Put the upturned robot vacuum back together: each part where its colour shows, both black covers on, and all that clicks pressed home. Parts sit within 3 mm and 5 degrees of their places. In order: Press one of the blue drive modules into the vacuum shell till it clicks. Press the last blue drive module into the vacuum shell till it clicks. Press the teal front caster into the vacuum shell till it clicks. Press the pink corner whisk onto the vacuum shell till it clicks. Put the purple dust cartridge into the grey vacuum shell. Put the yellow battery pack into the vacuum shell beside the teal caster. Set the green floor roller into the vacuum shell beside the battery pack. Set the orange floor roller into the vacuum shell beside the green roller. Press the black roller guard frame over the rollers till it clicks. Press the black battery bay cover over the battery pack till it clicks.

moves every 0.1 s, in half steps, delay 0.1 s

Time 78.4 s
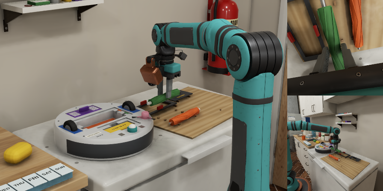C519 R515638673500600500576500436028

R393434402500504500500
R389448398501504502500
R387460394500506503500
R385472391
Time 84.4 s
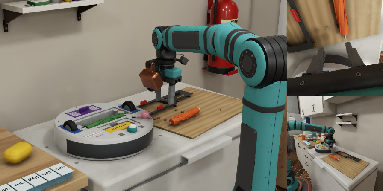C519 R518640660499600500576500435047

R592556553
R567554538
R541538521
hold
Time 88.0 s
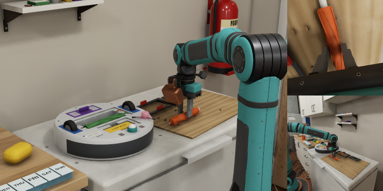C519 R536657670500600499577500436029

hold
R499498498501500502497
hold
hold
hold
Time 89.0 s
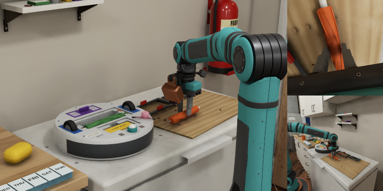C519 R535654670500600500577500436028

R448430473500552500500
R438436467500572500500
R433444466500582500500
R432452464500586500500
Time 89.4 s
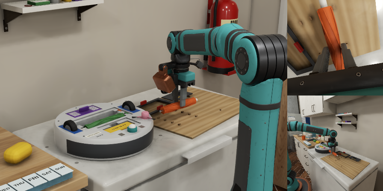C519 R530645668500600500566500425028

R432458465501588503500
R432464466499588502500
R431466466501588503500
R432468465500588500500
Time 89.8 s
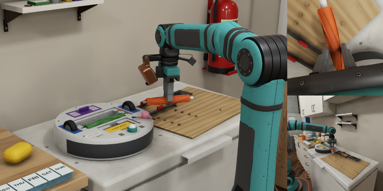C519 R518638662500600500521500402028

R431470466500586500500
R431474464500586500500
R431476465500588502500
R431478466500588502500
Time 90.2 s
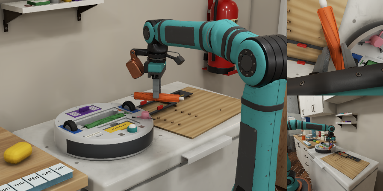C519 R508633657500600500475500403028

R431478466501588502500
R432480466500588500500
R432482464500588500500
R432484464500588500500
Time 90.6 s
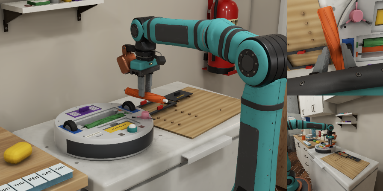C519 R497630652500600500434500424028

R432486465501588501500
R433488466502588501500
R432490467499588502500
R432492465499586502500
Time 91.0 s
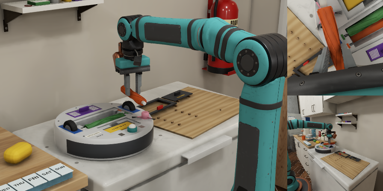C519 R487628647500600501408501462028

R433496466499586502500
R433498465500588500500
R432502465500588500500
R432506466500588500500
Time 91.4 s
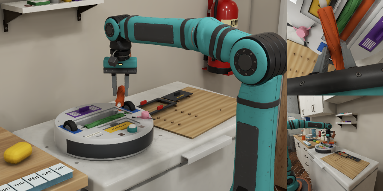C519 R476628642500600501400500507028

R433514466500586500500
R433524466500584500500
R435536467500578500500
R447550473500556500500
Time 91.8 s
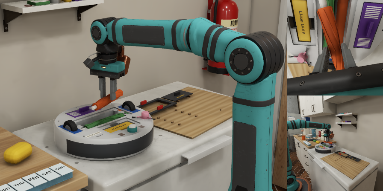C519 R466630638501600501413500550028

R463554480
R478542487
hold
R497510497
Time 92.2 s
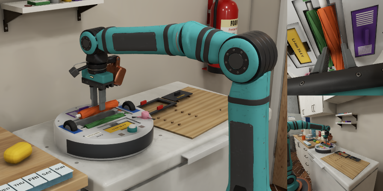C519 R459638634501600500428501569028

hold
R501500499
hold
hold
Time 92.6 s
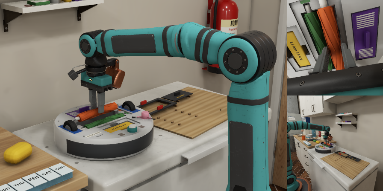C519 R458639634501600500428501570028

hold
hold
R503496500
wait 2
R503508500
R503518500
R501530499
R501532499
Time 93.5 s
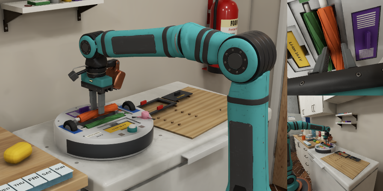C519 R458641634501600500428501570028

R501524499
hold
hold
R501500499
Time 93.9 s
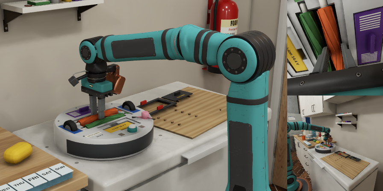C519 R458645634501600500428501570028

hold
hold
R501498499501502501505
hold
hold
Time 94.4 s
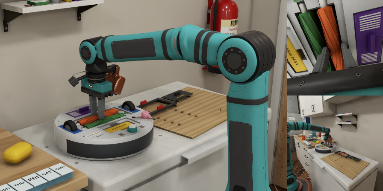C519 R458645634501600501428500570032

R503500497500500500500
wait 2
R504486496
R504472499
R513456510
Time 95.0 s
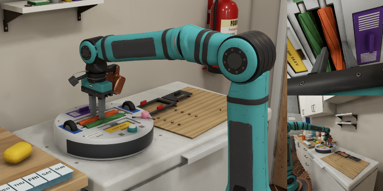C519 R458644634500600501429500570033

R524446527500500500511
R543446556500498500500
R563452578500496500521
R576464599
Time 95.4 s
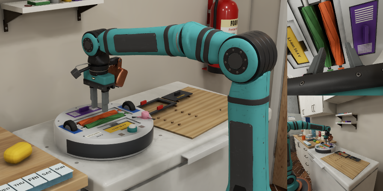C519 R461638637500600501428500570044

R584476608500496500517
R588488613500496500500
R590494613500496500517
R591502612500496500500
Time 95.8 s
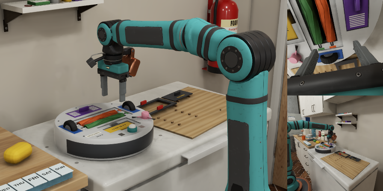C519 R472633653500600500427500568079

R590508613500496500511
R590516613500496500500
R588522612501496499500
R587532610501496499500
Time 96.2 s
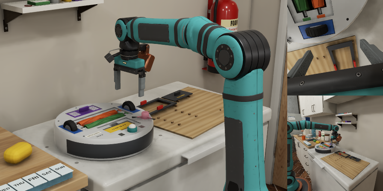C519 R486634670500600499425500567108

R584542607501494499500
R578556599
R570568588
R553570563
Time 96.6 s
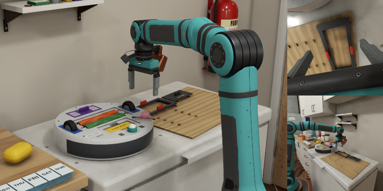C519 R499640687500600499424500565108

R533564540
R518544519
hold
hold
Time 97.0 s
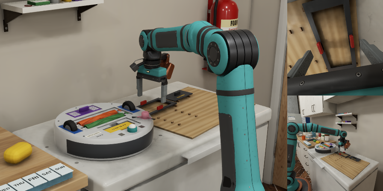C519 R505651695500600499423500564108

hold
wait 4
R497498497
hold
hold
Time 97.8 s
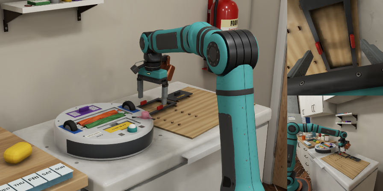C519 R506652696500600500423500564108

hold
hold
R500508497
R500520497
R500530497
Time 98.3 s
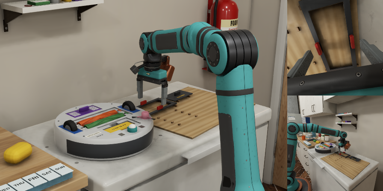C519 R505653696500600500423500564108

R500530497
hold
R500508497
hold
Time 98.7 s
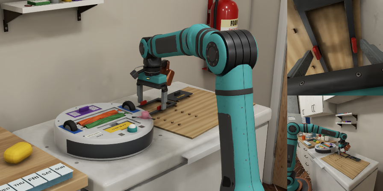C519 R505657696500600500423500564108

R500500497500498500460
R500498497500498500460
R500498497500500500460
R500498497500500500490
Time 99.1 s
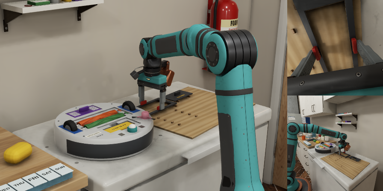C519 R505657696500600500423500564091

R500498497500500500490
R500498497500500500490
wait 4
R500486497
R500474497
R498450494
R493428488
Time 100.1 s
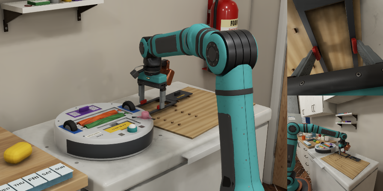C519 R505656696500600500423501564091

R483404473
R470390455
R458386434500502500500
R445392415
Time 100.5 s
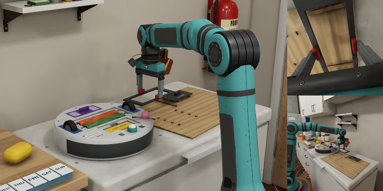C519 R503642692500600500423500564091

R437406402500504500500
R430420392500504500500
R426434385
R423448379498504501500
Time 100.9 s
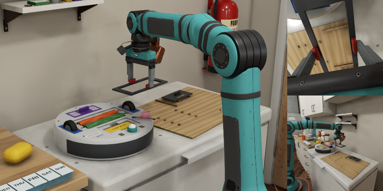C519 R493628678501600500424500565091

R419460377498504501500
R418472375498504501500
R418486375499504501500
R417500375499504501500
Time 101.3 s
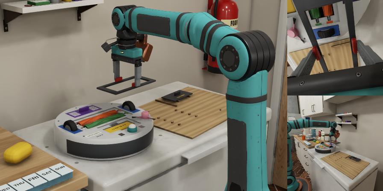C519 R481622660501600500426500567091

R420516376499504501500
R422536379499504501500
R429560391499504501500
R441580408
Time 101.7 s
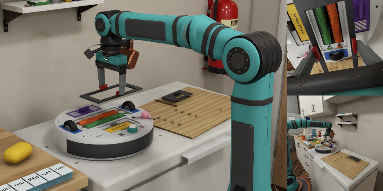C519 R469625641501600500427500569091

R458586435
R475578460
R489554480
hold
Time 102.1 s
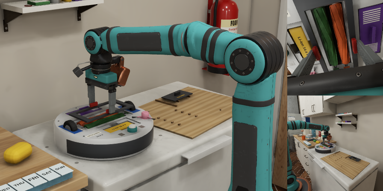C519 R462638631500600499428501569091

hold
hold
hold
hold
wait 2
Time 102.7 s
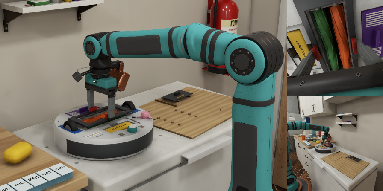C519 R462640631500600499428501569091

hold
R503498500
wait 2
R503508500501502499500
R500518500
R500530500
R500534500
R501536499
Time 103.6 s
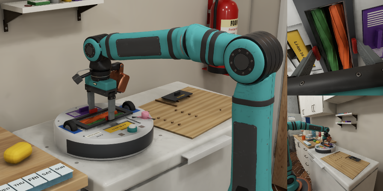C519 R462643631501600500428501570091

R503540500
R503542500
hold
hold
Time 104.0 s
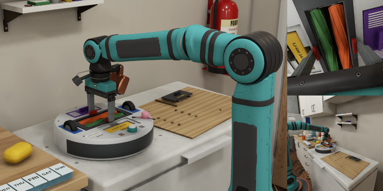C519 R461643631500600500428500570091

hold
R503522500
R503506500
R503498500
R503494500
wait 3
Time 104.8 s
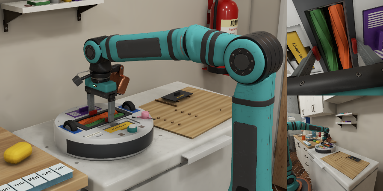C519 R461643631500600500428500570091

R503494500499500499514
hold
hold
hold
hold
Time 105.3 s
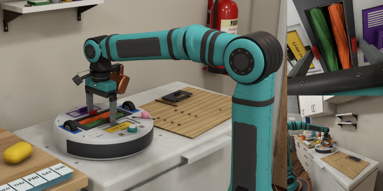C519 R462643631500600500428500570105

hold
R501482499
R504468501
R515454516501496499500
R529452536503492497500
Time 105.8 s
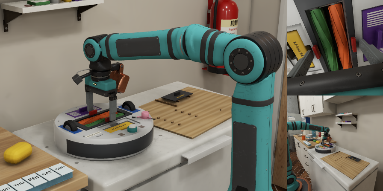C519 R462641631501600500428501570105

R547458560507480496500
R561468582510468493492
R572478594513456491500
R577486602515452490494
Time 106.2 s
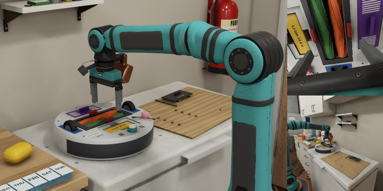C519 R467635638502600502423500564097

R577492605516450491500
R578496607518448491493
R577500606518448492500
R577502608519448493494
